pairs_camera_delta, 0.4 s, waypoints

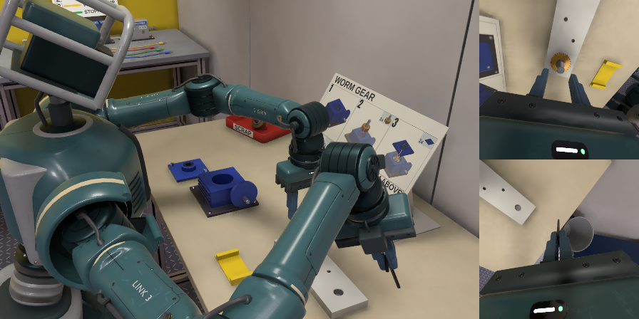R 229 157 730, 42 71 57, 90 -22 -38, 4. L 133 109 983, 1 88 47, -90 21 -37, 40. Base. Camera 666, -2 -88 -47

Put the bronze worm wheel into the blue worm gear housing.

R: position x=+0 y=+0 z=+0 grip=-4 | L: position x=-1 y=+40 z=+18 | base forward=+0 left=+0 turn_left=+0.0
